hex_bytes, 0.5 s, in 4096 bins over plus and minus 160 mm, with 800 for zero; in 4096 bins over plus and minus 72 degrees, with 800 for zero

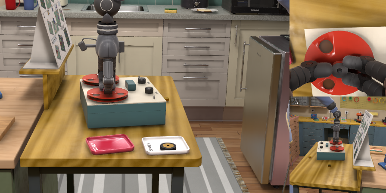R -104 412 1406, 0 100 0, -11 0 99, 15, tips 0 -20 158, 15 17 160, -15 18 160. Base. Camera 512, 1 29 96, 100 -2 0

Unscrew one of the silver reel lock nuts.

7E080B7FD7FD7FE278FF4800800800800800800800800800800800800
